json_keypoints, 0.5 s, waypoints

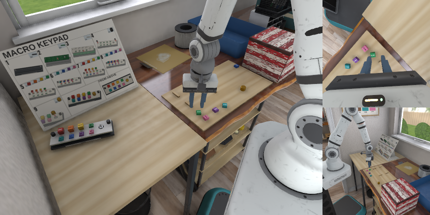R 370 -162 61, 1 0 -100, 89 45 1, 28. Base. Camera 202 366 577, 37 -61 -70, -87 -49 -4
{"arm": {"points": [368.8, -163.0, 181.4, 349.1, -173.2, 61.1, 391.7, -151.7, 61.7]}, "base": [0.0, 0.0, 0.000]}

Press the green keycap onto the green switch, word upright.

{"arm": {"points": [360.2, -170.4, 164.6, 339.6, -181.5, 44.6, 382.4, -160.3, 44.7]}, "base": [0.1, -0.1, 0.000]}
